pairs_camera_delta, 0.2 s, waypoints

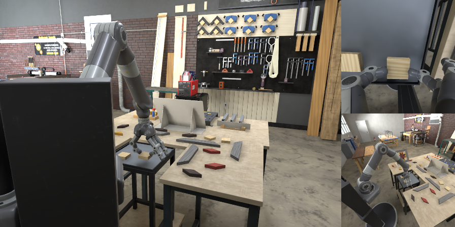R -135 217 1196, 2 97 22, 93 7 -37, 47, tips 0 -37 159, 30 112 166, 0 34 162, -30 113 166. Base. Camera 543, 1 -97 -24

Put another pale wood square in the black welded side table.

position x=+1 y=+4 z=+1 rotation rx=+0.0 ry=+0.3 rz=+0.3 grip=-2 thumb thumb_x=+0 thumb_y=+1 thumb_z=+0 index index_x=+0 index_y=+1 index_z=+0 middle middle_x=+0 middle_y=-1 middle_z=-1 ring ring_x=+0 ring_y=+0 ring_z=+0 | base forward=+0 left=+0 turn_left=+0.0
